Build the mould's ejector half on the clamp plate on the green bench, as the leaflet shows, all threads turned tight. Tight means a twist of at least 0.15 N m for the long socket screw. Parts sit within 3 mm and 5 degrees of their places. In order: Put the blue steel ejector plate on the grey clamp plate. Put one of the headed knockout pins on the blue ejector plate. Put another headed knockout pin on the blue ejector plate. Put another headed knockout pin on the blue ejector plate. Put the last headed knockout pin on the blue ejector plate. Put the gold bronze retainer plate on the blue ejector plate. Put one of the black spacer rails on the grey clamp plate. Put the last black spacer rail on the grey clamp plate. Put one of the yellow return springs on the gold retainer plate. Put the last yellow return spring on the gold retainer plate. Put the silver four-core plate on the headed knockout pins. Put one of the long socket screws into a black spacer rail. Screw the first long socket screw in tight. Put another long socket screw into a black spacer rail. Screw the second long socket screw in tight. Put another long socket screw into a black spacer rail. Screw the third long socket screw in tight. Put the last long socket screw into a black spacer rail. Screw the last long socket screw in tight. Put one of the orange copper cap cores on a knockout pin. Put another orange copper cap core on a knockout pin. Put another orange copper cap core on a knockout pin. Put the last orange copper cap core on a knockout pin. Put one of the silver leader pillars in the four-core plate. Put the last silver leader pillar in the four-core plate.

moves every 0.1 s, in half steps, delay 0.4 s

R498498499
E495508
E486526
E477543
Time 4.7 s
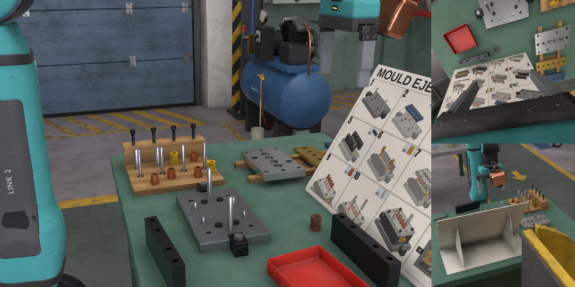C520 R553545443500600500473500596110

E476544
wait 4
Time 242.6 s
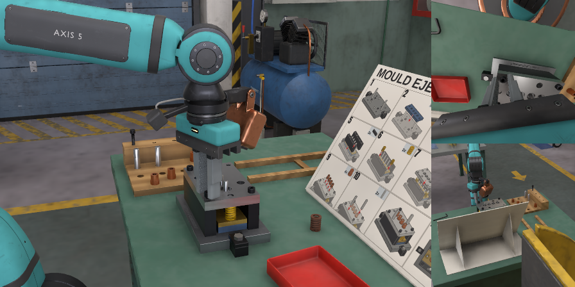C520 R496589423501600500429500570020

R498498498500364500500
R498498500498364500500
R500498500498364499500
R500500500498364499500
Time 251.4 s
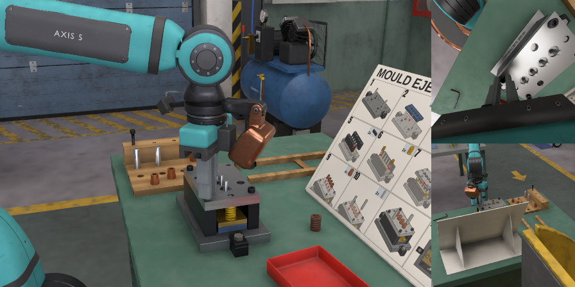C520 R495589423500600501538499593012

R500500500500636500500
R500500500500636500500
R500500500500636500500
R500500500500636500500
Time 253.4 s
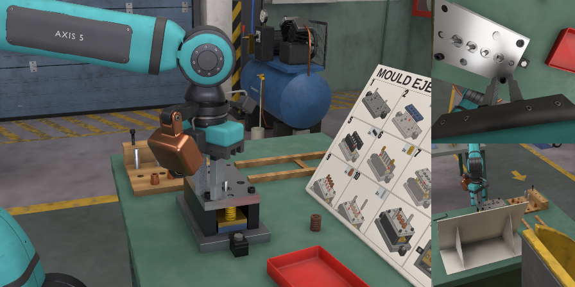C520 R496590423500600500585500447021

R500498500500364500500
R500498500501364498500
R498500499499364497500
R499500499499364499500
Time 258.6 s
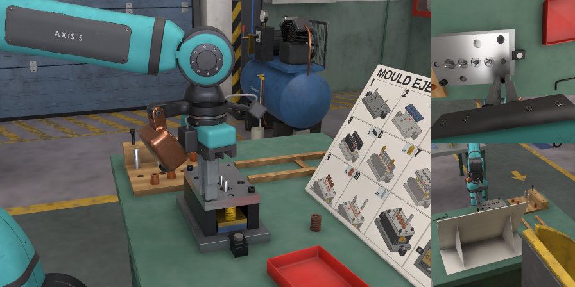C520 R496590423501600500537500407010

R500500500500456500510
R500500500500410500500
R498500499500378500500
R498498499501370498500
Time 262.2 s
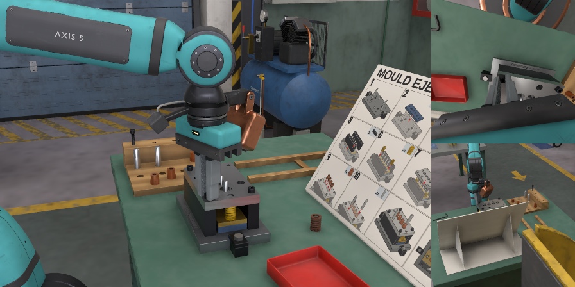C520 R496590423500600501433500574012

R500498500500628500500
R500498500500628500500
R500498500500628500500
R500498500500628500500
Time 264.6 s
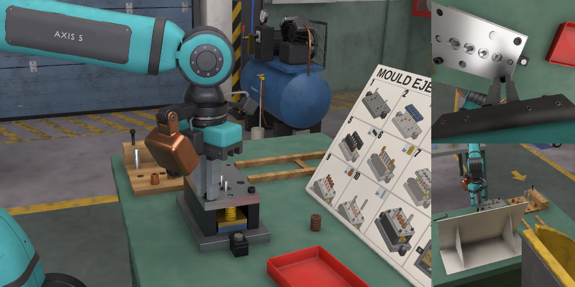C520 R495590423500600500569500428012

R499498497501504498500
hold
hold
R499498497500500500510
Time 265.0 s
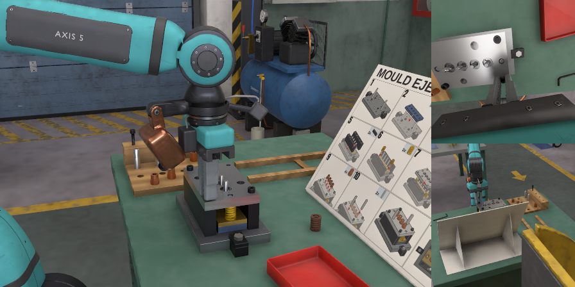C520 R496590423500600500538500408011

hold
hold
hold
hold
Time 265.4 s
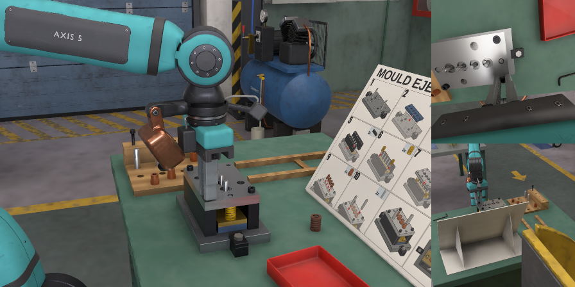C520 R496590423501600500537500407011

hold
R499488502500500500504
R496474505
R487460521500492500500
R476458542500480500500
R464466567500468500500
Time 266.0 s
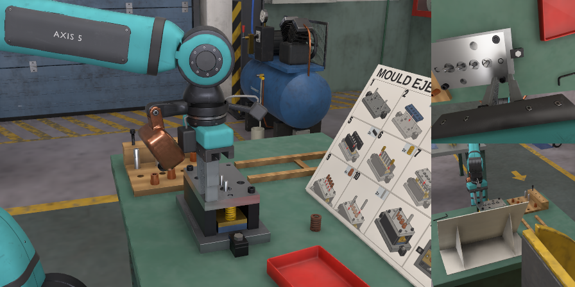C520 R496590423501600500537500407022

R455478585500460500500
R449488593500456500500
R447494596502452501500
R448496595502452501500
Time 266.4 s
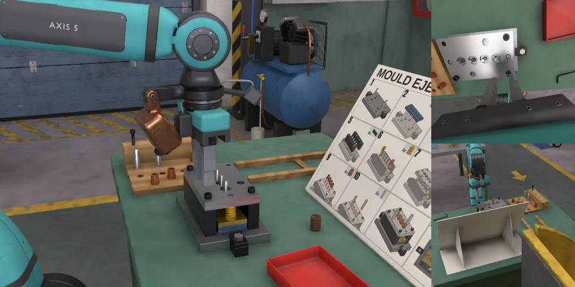C520 R493584427501600500544500410025

R448496596502452501500
R448496596501454501500
R448496597501452501500
R447496596502452503500
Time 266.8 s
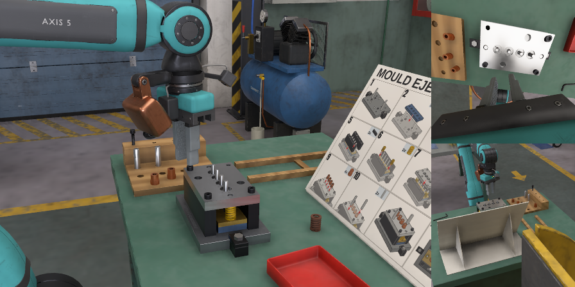C520 R485581443501600499566499425025

R448496597502452503500
R448496597503454501500
R448496599503454501500
R448496599503454501500
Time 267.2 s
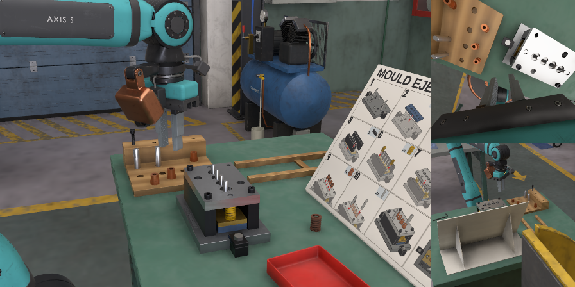C520 R477581458501600499582499443025

R446496598501452502500
R447498598500452502500
R446496599502452502500
R448498598502452502500
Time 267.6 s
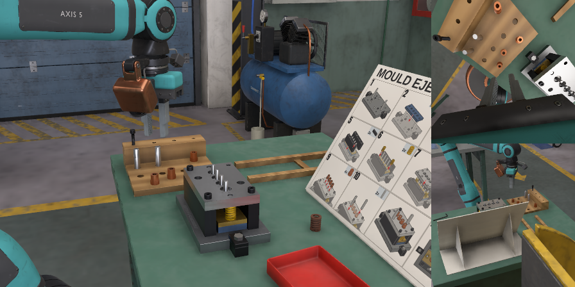C520 R467580477501600499596499472025

R449498594502454502500
R454504584502460502500
R462510570502466502500
R473516548502476500500
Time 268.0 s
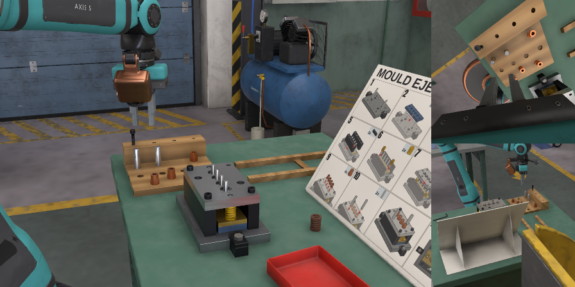C520 R458580494501600499600499500025

R484518527500484500500
hold
hold
R498500499
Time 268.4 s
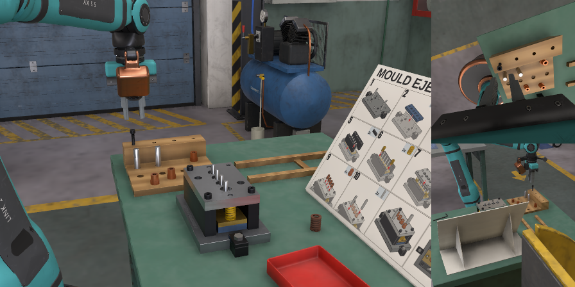C520 R450581508500600500597500524025

hold
hold
R497506497
R497514497
R495526496
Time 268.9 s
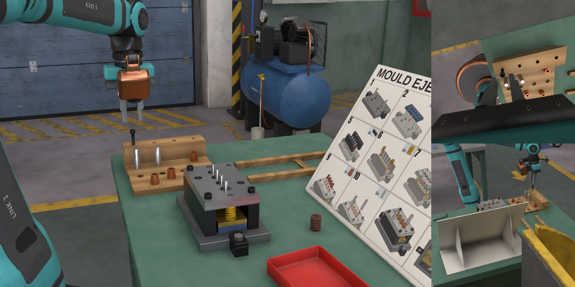C520 R449583511500600500596500529025

R496532499
R496528499
R498520499
hold
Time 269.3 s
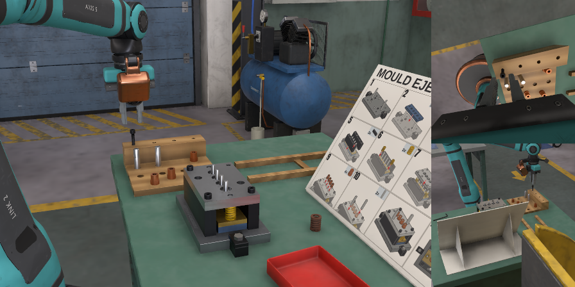C520 R449585510500600500596500529025

hold
hold
R499498498502500501475
hold
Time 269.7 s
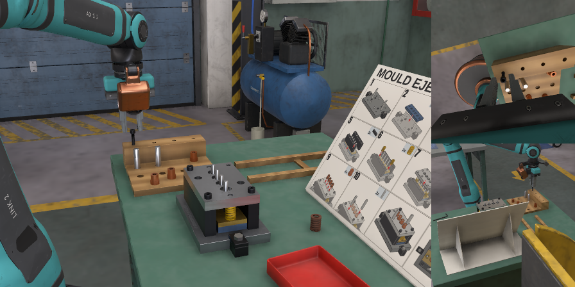C520 R449589510500600500596500529025

hold
hold
hold
hold
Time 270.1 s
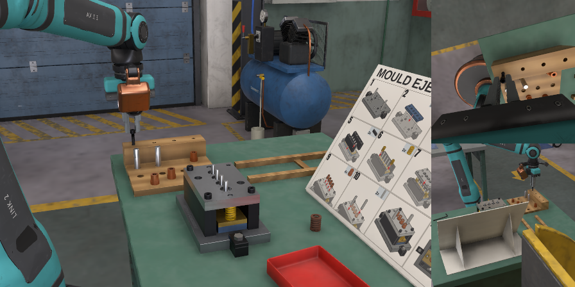C520 R449590510500600500596500529010

R498486499
R498468499
R498436499
R498412499
R501404496
R509412490
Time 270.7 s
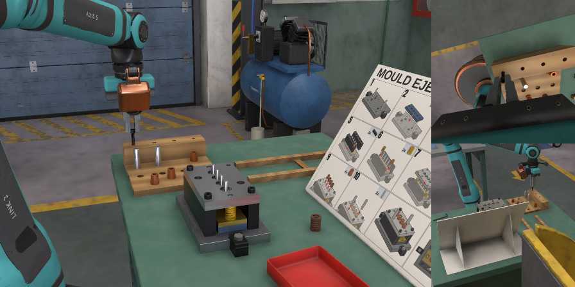C520 R449589510500600500596500529010

R533432468
R558452446
R580472424
R591484415
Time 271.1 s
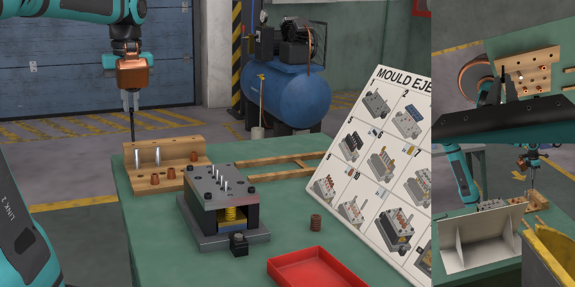C520 R449574510500600501596500529010

R596492410
R597494408
R597494408
R597496408
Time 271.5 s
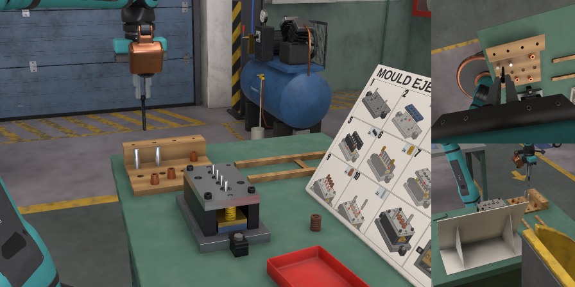C520 R457567503499600501596501529010

R599496409497500497500
R599496409
R596496410
R593496414
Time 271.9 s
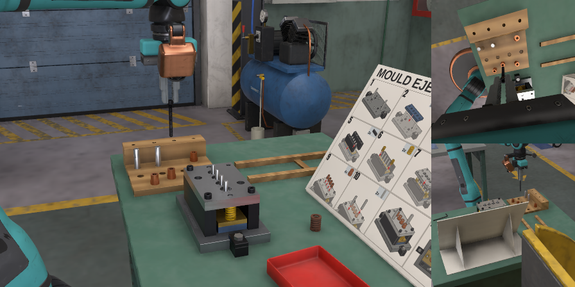C520 R477565485499600501596501529010

R581504426
R564512440
R539520462
R521522479
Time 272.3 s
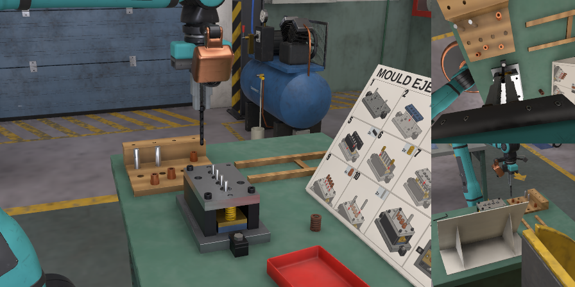C520 R494565469499600501596501529010

R507516492
hold
hold
hold
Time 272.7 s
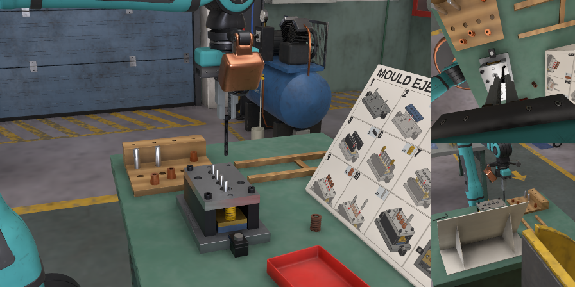C520 R504567460500600500596500529010

hold
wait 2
R498500499
R498504501
R498508501
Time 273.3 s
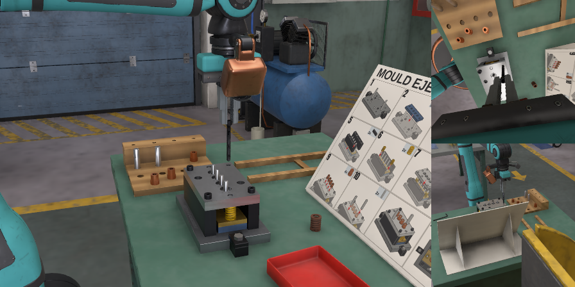C520 R505569459500600500596500529010

R498510499
R498510499
R496512499
R496512499
R498512499
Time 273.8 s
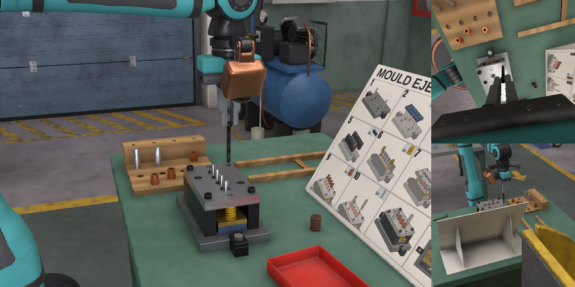C520 R505570459500600500596500529010

R498510499
R498512499
R498512499
R498512499
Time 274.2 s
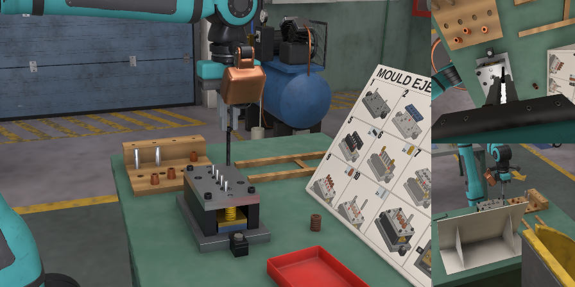C520 R505572459500600500596500529010

R498512499
R498512499
R498512499
R498512499
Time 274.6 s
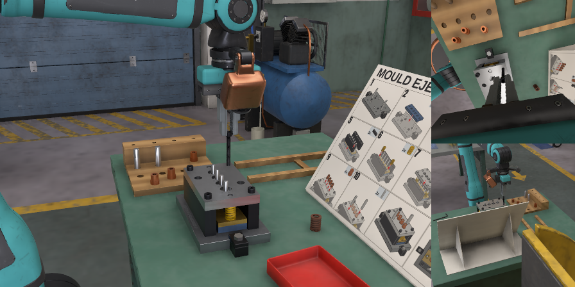C520 R505575459500600500596500529010

R498512499
R498512499
R498512499
R496512499
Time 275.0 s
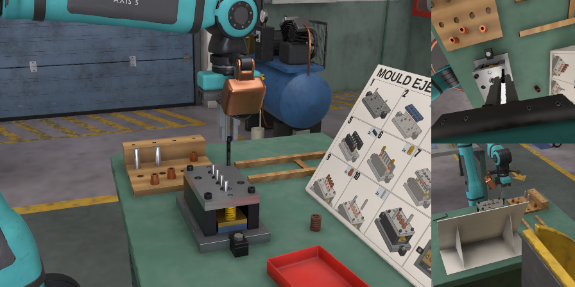C520 R505577459500600500596500529010

R496510499
R498510499
R498510499
R498512499
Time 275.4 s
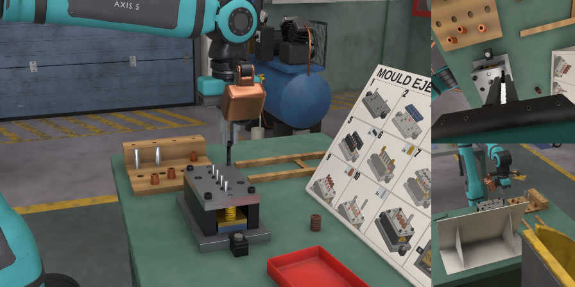C520 R505580459500600500596500529010

R498512499
R498512499
R498512499
R498512499
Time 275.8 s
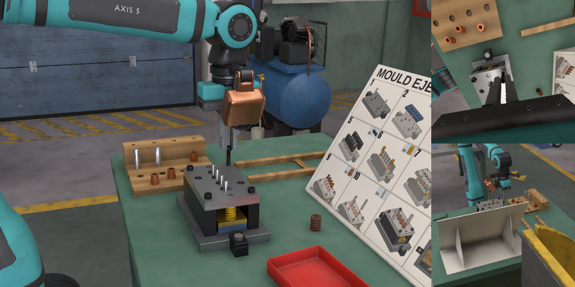C520 R505582459500600500596500529010

R498512499
R498512499
R498512499
R498512499
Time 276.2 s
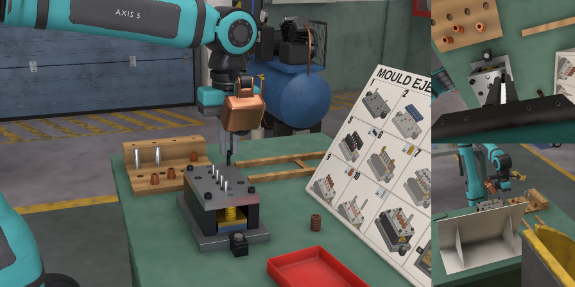C520 R505584459500600500596500529010

R498510499
R498506499
R498502499
hold
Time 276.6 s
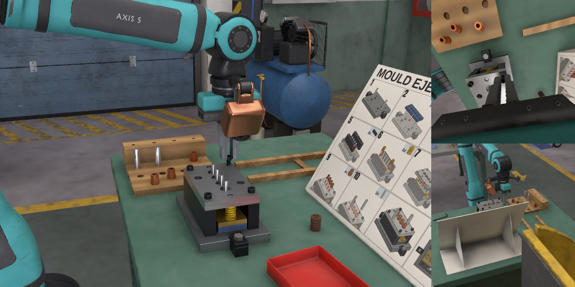C520 R505587459500600500596500529010

hold
R498502499500544500500
R500502500500588500500
R498502500500620500500
R498502500500628500500
